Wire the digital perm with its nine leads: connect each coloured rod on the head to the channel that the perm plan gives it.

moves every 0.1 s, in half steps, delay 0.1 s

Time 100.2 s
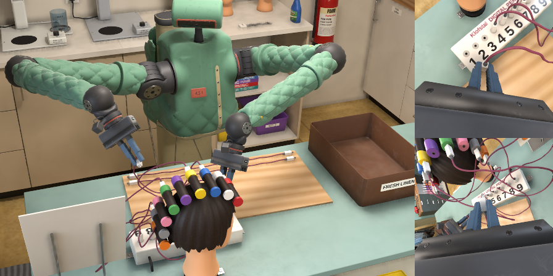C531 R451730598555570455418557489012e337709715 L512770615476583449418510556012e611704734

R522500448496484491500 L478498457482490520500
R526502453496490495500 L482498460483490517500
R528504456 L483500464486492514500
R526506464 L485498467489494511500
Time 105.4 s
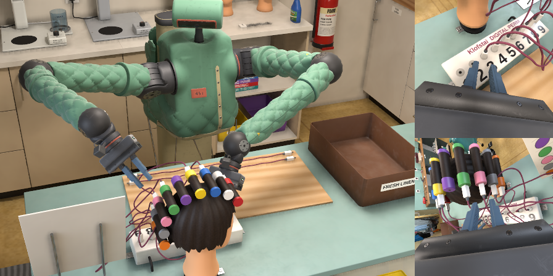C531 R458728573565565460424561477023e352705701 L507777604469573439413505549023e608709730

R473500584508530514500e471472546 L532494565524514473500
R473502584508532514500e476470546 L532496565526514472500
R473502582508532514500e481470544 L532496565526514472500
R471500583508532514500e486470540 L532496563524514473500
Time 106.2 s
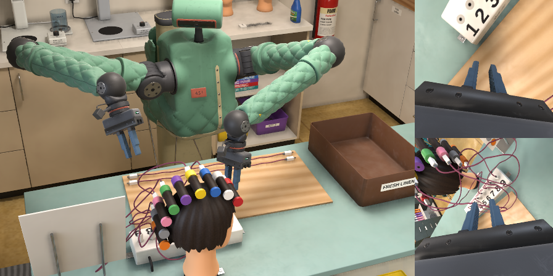C531 R446730606532578446414547518023e337694725 L520776629493595470430517569023e610697737

R472500587508532514500 L535498561523514471500
R471504589509532516500 L536500563525516471500e475482497
R473506588510532515500 L537500565525514471500e473480498
R474510586510532513500 L536498563523514471500e474484495
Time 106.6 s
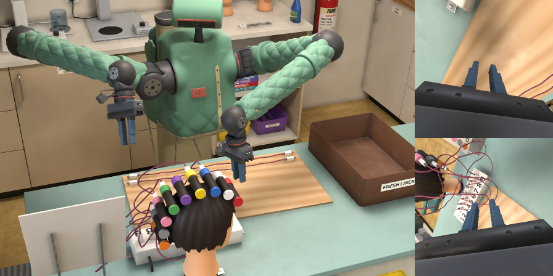C531 R439731626508584446417536543023e336687735 L529777644513599489443517581023e608692739

R479516586508532514500 L535500561524514473500e476488494
R482526585509532516500 L537498560526514472500
R486536583509534516500 L538500562525514471500
R492546577509534516500 L538498562525514471500
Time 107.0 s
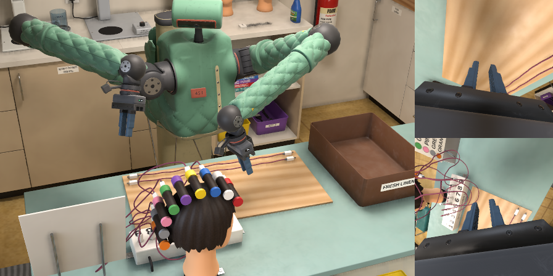C531 R434735644487586451427525563023e338679743 L537777657532595503455513589023e605687741

R498556570510532515500 L538500562525514471500e474484495
R507564555510532513500 L537500560523514471500e473484496
R511570543508532514500 L535498561523514471500e474486495
R515574533508532514500e578468432 L540500568519512477500e496488506
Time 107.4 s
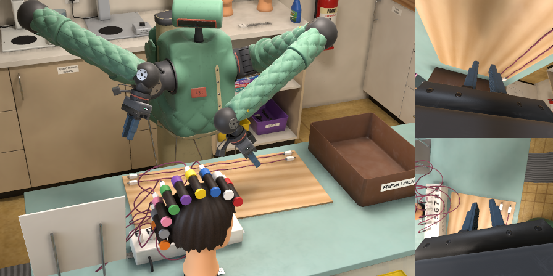C531 R433745657469586460441515579023e348667743 L544777668550586513466506594023e602682742

R518576529508532514500e561504406 L550500581511506489500e528486526
R519576527507532512500e560514403 L556502592e551486542
R516574524507530512500e558524403 L559506593502500499500e559490545
R515574522506524510500e547536408 L561512587e558498543
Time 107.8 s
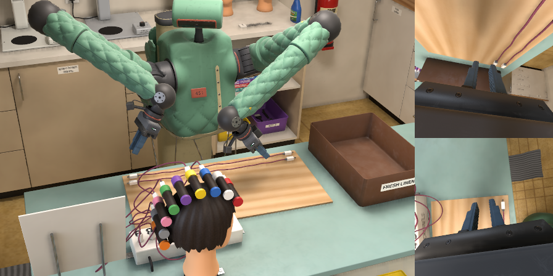C531 R437764664451584477463504593023e362664728 L555778686561577517473500596023e608677749

R513570516e535534427 L557520572e553508535
R511562511e530524447 L548526556e544514523
R507552508 L542530539
R505540507 L531526524
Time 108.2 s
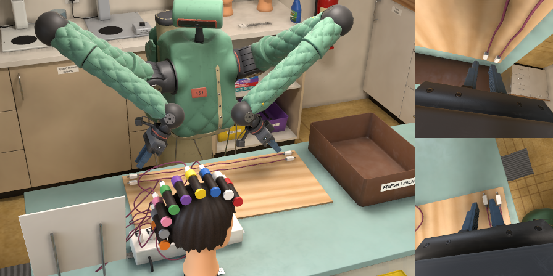C531 R440780667444582485473500596023e369669714 L567783701562577518473500596023e620677759

R503526503 L523520514
R501514504 L514512507
hold
hold
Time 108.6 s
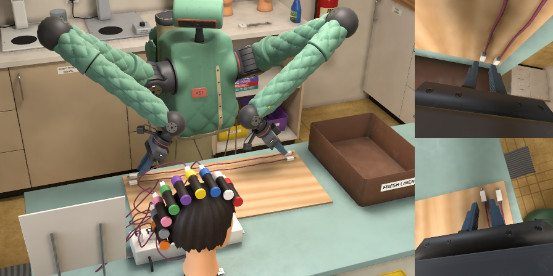C531 R441787668445582484473500596023e371671710 L573788705562577518473499596023e624679761

hold
R490514496500502500500 L512514504
R479532491 L524532506
R475536491 L527536508e514524492
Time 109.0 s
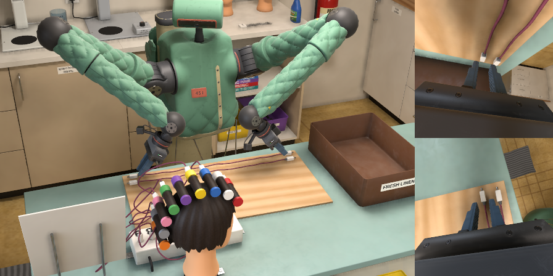C531 R440789668445582485473500596023e371672709 L574789705562577518473500596023e625680761

R479528496 L525528509e511518496
R485520500 L519518510
R490512502 L514512507498502501500
hold
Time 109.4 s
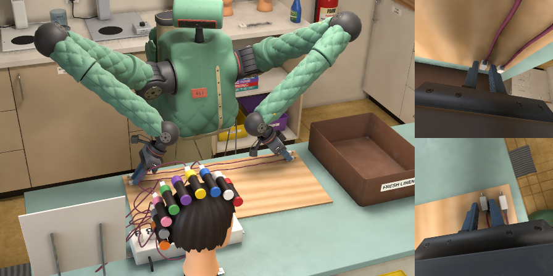C531 R435796666445582485474500597023e368676707 L579796706562577518473499596023e628683761

R498498501 L501500504500500500500
hold
R501498502500500500477 L501498502500500500477
L501498502
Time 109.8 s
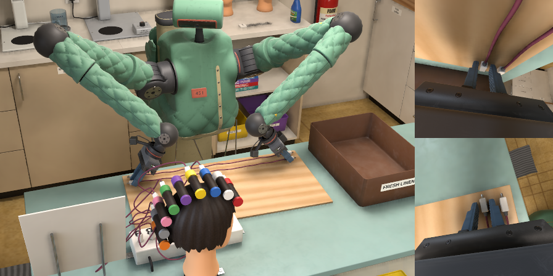C531 R434797665445582485474500597023e368677707 L579797706562577517473500596023e629684761

hold
hold
hold
hold
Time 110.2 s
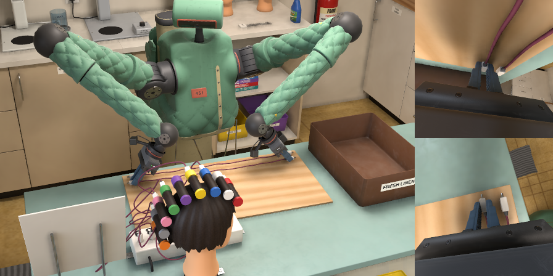C531 R434797665445582485474500597012e368677707 L579797706562577517473500596012e629684761

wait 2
R507478506 L489480500
R514458507 L476462494
R519432510500498500500 L461442483
R524416512500494500500 L449434471e454476477
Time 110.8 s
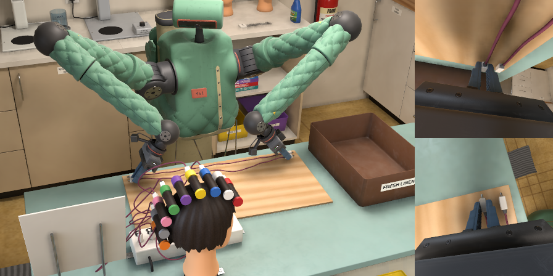C531 R435794666445582485474500596012e368675709 L578794706562577517473500596012e627682761

R527402513501482502500 L440440449e442482463
R525400514501472502500 L438454432498498501500e441498450
R522398511501468502500 L447472428491494510500e465514460
R523392508501464502500 L454480428480490521500e492522475
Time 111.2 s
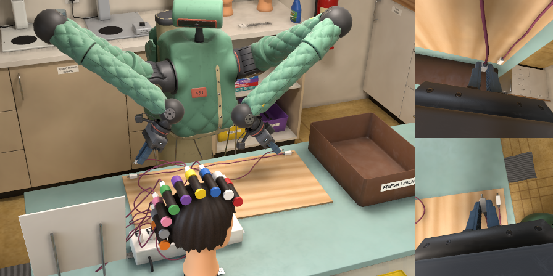C531 R440776668446582480465499594012e366667719 L566782697562577517473500596012e616677755

R523392508501464504500 L459484430476486527500e508528482
R522392506501464504500 L462484431475486529500e508528482
R520396503501466502500 L462488431477486529500e508530482
R522396495501464502500 L458488428475486529500e508532482
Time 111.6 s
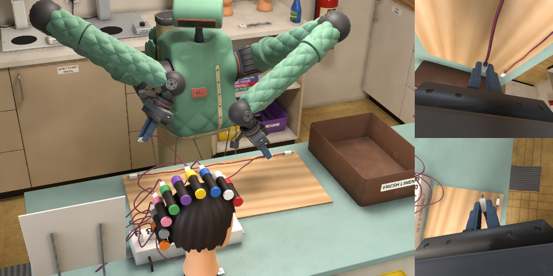C531 R445751669453581466439497579012e360663730 L555777679546588511463508593012e616681752

R531402481501464502500 L459486430474486528500e508532482
R540410466499464503500 L462486431474486528500e508532482
R550426454500464504500 L464486432477486529500e507532480
R557438443501464504500 L463486431475486529500e505532481
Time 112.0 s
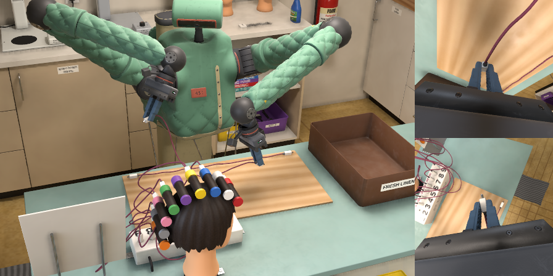C531 R452730665463581455420496560012e357662736 L545775663526596498451515586012e617686750

R559454431501464502500 L464488432475484529500
R560468424500462500500 L462486433475484529500
R559482422498462501500e533512443 L460486434474486528500
R560488420498464501500e536516438 L460486434474486528500
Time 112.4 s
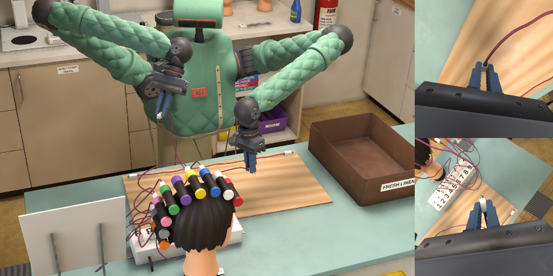C531 R464720650474581448407493536012e363661730 L537773648507599484439517577012e619691747

R559492416501464502500 L462488433474486528500
R559494416501462502500 L465490434475486529500e497536477
R560494418500462500500 L467490434475486529500
R557496421498464501500 L468492437476486527500
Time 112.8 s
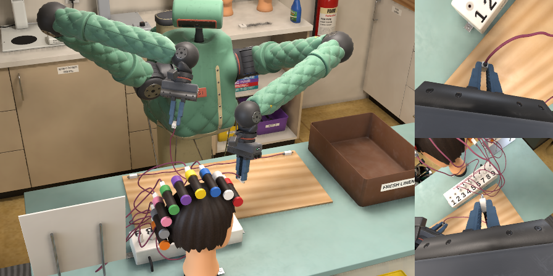C531 R477718631488581443401491509012e371663720 L528771633490594467428515567012e618696743

R554496424498466501500e541524440 L469494439476486527500
R551496428500470500500e541526440 L472496442478486526500
R546496432500472500500e540526445 L472498447479488523500
R543498435500474500500e542524449 L475496450479488522500
